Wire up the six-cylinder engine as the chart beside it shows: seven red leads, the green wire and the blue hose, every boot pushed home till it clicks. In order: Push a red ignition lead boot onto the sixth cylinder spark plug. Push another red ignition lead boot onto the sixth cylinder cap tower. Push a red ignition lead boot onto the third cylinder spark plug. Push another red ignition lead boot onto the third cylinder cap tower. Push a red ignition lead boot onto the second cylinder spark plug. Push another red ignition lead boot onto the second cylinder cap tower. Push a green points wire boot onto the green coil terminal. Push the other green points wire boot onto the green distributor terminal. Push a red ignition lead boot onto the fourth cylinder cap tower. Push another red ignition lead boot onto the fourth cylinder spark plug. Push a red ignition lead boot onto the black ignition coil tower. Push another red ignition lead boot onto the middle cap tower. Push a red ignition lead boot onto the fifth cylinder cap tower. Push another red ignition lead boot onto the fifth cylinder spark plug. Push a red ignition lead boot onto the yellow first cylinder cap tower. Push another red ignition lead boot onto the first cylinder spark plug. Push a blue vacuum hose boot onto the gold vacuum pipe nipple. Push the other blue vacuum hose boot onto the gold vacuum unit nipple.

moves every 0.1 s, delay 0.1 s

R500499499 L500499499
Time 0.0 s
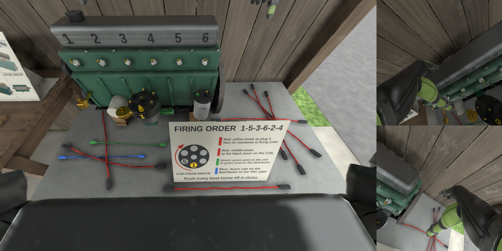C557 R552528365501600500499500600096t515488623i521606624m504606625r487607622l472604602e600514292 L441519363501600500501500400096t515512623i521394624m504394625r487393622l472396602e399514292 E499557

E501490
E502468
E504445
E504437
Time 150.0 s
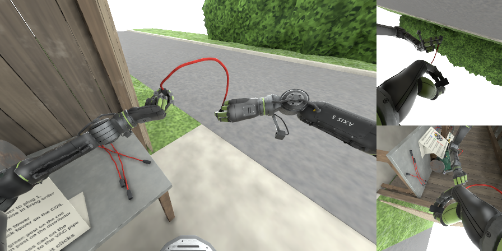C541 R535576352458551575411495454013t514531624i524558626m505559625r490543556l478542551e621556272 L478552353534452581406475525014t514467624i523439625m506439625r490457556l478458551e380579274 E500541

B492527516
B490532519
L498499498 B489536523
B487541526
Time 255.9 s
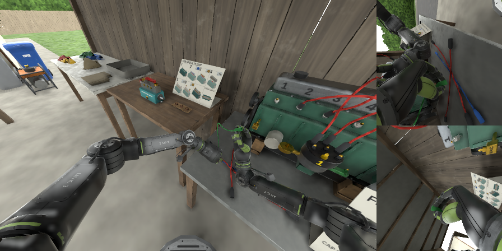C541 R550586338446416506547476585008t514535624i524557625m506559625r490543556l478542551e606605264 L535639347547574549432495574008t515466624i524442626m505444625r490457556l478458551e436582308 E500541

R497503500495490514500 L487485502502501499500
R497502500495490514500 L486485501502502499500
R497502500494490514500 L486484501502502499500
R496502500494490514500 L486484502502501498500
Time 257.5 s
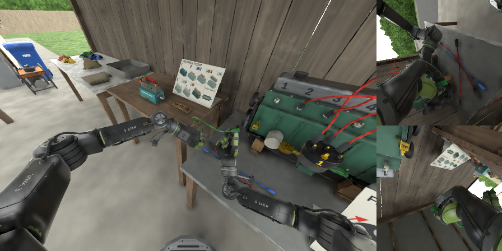C541 R548590341516407533482530594008t514535624i524557625m506559625r490543556l478542551e601611262 L512612352557562554436493576008t515466624i524443626m506444626r490457556l478458551e411573304 E500541

R495498500492489513500 L486484501501500498500
R495498500491489512500 L486484501501500498500
R494497500491490512500 L485483501502500497500
R494497500491490513500 L486484500502500497500
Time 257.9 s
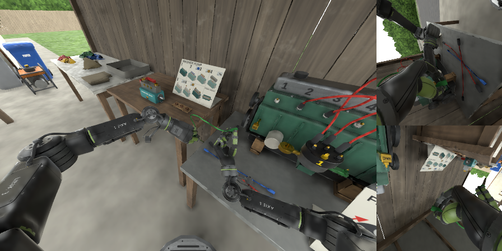C541 R546590342527417549461537584008t514535624i524557625m506559625r490543556l478542551e603610261 L505606353559559555436493576008t515466624i524443626m506444626r490457556l478458551e406572301 E500541

R494497500491490513500 L486484501502499497500
R493496500491490512500 L485484501502499497500
R493495501490490512500 L486484500502499497500
R493495501490490512500e506492504 L486485500502499497500
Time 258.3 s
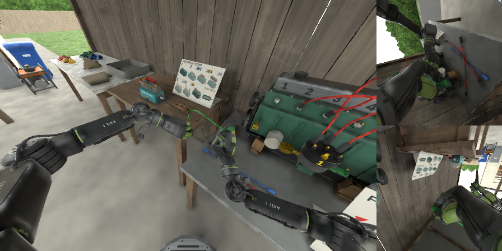C541 R544590343534431564442538572008t514535624i524557625m506559625r490543556l478542551e605609260 L499599354561554557435494575008t515466624i524443626m506444626r490457556l478458551e401571298 E500541

R493495501490491512500e506492505 L486485501502499496500
R492494502489491512500 L487485500502499496500
R492493502489491513500 L487486499502499497500
R491492501489492513500t504521491m500488494 L487486500502498497500
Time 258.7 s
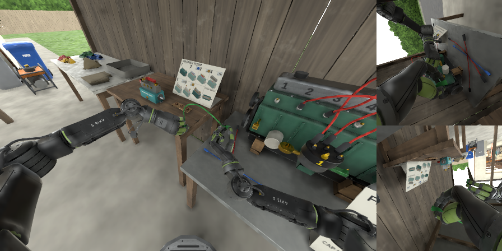C541 R540589345535449579426536557008t514535624i524557625m506559625r490543556l478542551e607605262 L494592355563549560433495574008t515466624i524443626m506444626r490457556l478458551e396570295 E500541

R491491501489492512500 L488486500502498496500
R490491502488492512500 L488485499502498495500
R490491503488493512500 L488486499502498496500
R490490503488494513500 L489487499502498496500
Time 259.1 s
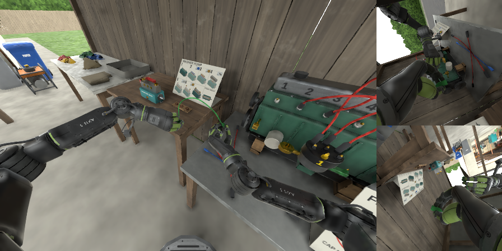C541 R536586347533470590414529542008t516535624i524557625m507559625r490543556l478542551e608602265 L488586355564544563431498572008t515466624i524443626m506444626r490457556l478458551e391570291 E500541

R489489503487495513500 L490488498502497496500
R489488504487495512500 L491488497502497495500
R488488504487496512500 L491489497503497495500
R487488504487497513500 L492489498503496495500
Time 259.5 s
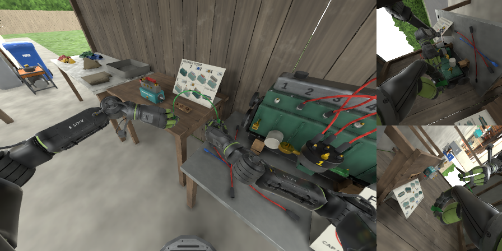C541 R532583349530493595407519530008t516535624i524557625m507559625r490543556l478542551e607599271 L484581355564537567428500569008t515466624i524443626m506444626r490457556l478458551e388570287 E500541

R487487504486498513500 L493490497502496495500
R488487504486499513500 L494491497502496495500
R488487504487500513500 L495492497
R489489503489501511500 L496494497501499499500
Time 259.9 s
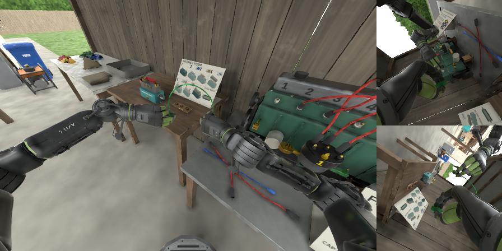C541 R526579351526519595404506526008t516535624i524557625m507559625r490543556l478542551e603596280 L481577354562531572424503565008t515466624i524443626m506444626r490457556l478458551e384571283 E500541

R491489503492501508500 L497494497
R492491502495501505500 L499496497
R495494501 L500497498
hold
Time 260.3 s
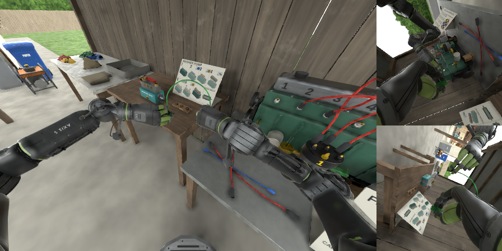C541 R522576353525531592404498527008t516535624i524557625m507559625r490543556l478542551e597594286 L480576353562530572423503564008t515466624i524443626m506444626r490457556l478458551e383571281 E500541

hold
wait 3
R502499499 L502499498
Rt502521492i498491497
R502499498
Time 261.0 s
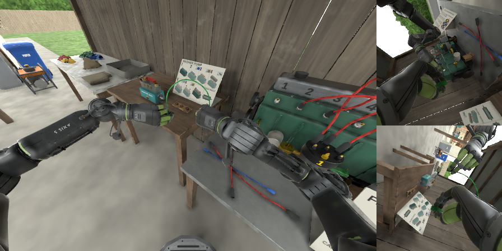C541 R522576353525531592404498527008t516535624i524557625m507559625r490543556l478542551e597594287 L480576353562530572423503564008t515466624i524443626m506444626r490457556l478458551e383571281 E500541

hold
R501499499
hold
B500499497
B501495489
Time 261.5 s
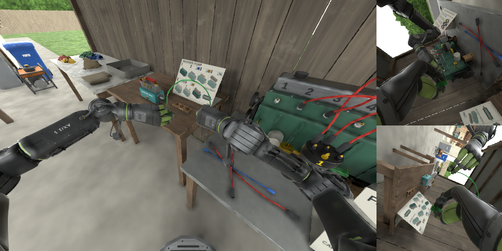C541 R522576353525531592404498527008t515535624i524557625m507559625r490543556l478542551e597594286 L480576353562530572423503564008t515466624i524443626m506444626r490457556l478458551e383570281 E500541

Lt503478492m500511494 B502490477
B503484465
B504479453
B505475444
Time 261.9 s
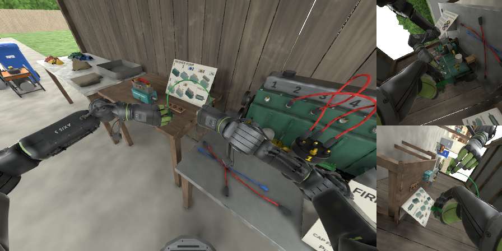C541 R523576353525531592404498527008t515535624i524557625m507559625r490543556l478542551e598594286 L480576353562530572424503564008t515467624i524443626m507444625r490457556l478458551e384571282 E500541

B506471436
B506469430
B505467426
B505466424
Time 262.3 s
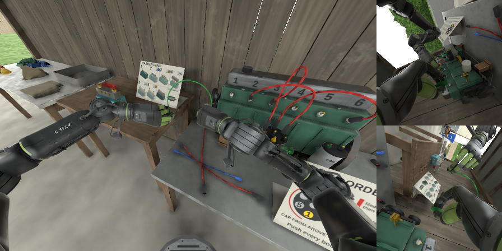C541 R523576353525531592404498527008t515535624i524557625m507559625r490543556l478542551e597594286 L480576353562530572424503564008t516467624i524443626m507444625r490457556l478458551e383570281 E500541

B506466424
B506466424
B505468428
B505471434
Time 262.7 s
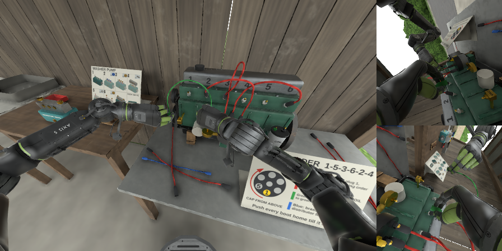C541 R522576353525531592404498527008t515535624i524557625m507559625r490543556l478542551e597594286 L480576353562530572424503564008t516467624i524443626m507444625r490457556l478458551e383570281 E500541

B504475443
B504479453
B503484464
B502489474
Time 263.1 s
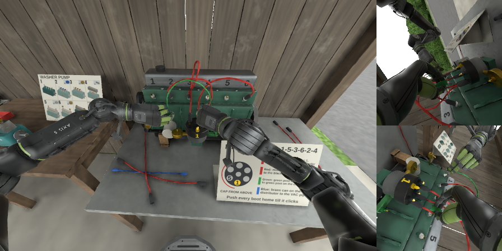C541 R522576353525531592404498527008t515535624i524557625m507559625r490543556l478542551e596594286 L480576353562530572423503564008t516467624i524443626m507444625r490457556l478458551e382570281 E500541

B501495487
hold
hold
hold
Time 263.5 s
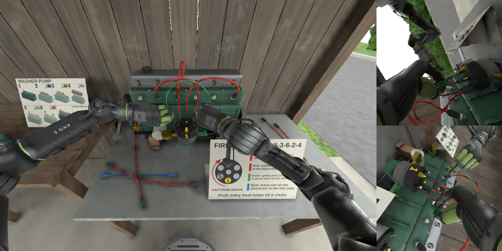C541 R522576353525531592404498527008t515535624i524557625m507559625r490543556l478542551e596594286 L480576353562530572423503564008t516467624i524443626m507444625r490457556l478458551e382570281 E500541

hold
hold
R502499499500501501500 L502501497502497497500
R502500499501502501500 L502504494505494494500
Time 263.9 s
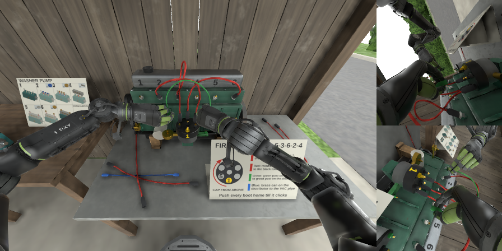C541 R522576353525531592404498527008t515535624i524557625m507559625r490543556l478542551e597594286 L480576353562530572423503564008t516467624i524443626m507444625r490457556l478458551e383570281 E500541

R504501500501503502500 L503511487506491491500
R507502502501503502500 L505517482506489490500
R513503505501503503500 L508521478506487489500
R519504507501503503500 L512524476505487489500
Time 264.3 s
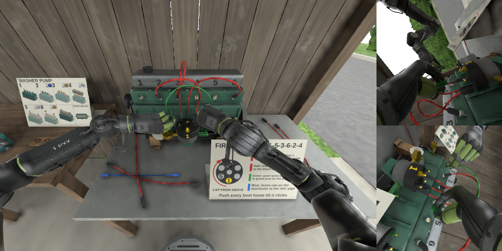C541 R524577353528531591405495531008t515535624i524557625m507559625r490543556l478542551e597595285 L481580349555517582417508555008t516467624i524443626m507444625r490457556l478458551e380577274 E500541

R527506509500501503500 L518526475502486491500
R532508511498499503500 L524523477500485492500
R535509514496497503500m498487493 L529517483497486494500e514510516
R535509516495494502500 L532512490493487497500e521504530
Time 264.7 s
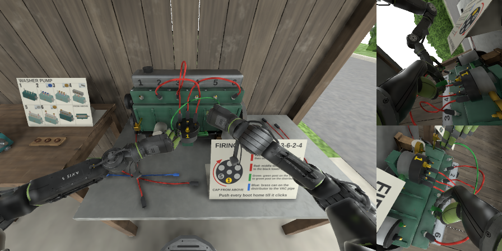C541 R535580358528533590406492532008t515535624i524557625m507559625r490543556l478542551e606594278 L487591340538508592409519537008t516467624i524443626m507444625r490457556l478458551e381588269 E500541

R532510517494493501500 L533506498490488501500e527493544
R528510519494492500500 L534500504488489505500e533485551
R521511519496494500500 L531494510486491508500
R516510518 L529490512486493509500
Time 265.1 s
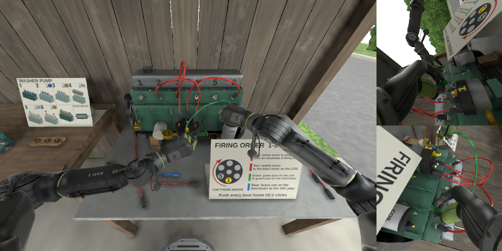C541 R547585365519541589403493523007t515535624i524557625m505558625r490543556l478542551e616585271 L501594339521520596404522517008t516467624i524443626m507444625r490457556l478458551e392586285 E500541

R510511516 L524488513487494510500
R505510515 L519488513488495510500
R501506509m500488494 L514488511489496509500
R500502502t501520492 L510491507491497508500
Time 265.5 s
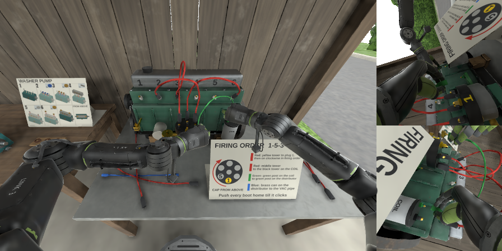C541 R553590373516542589403493521007t515535624i524557625m505558625r490543556l478542551e616584271 L511591345508540591401510504008t516467624i524443626m507444625r490457556l478458551e408573302 E500541

R499499499 L507493504494498506500
L504495503496499503500
L502496502
hold
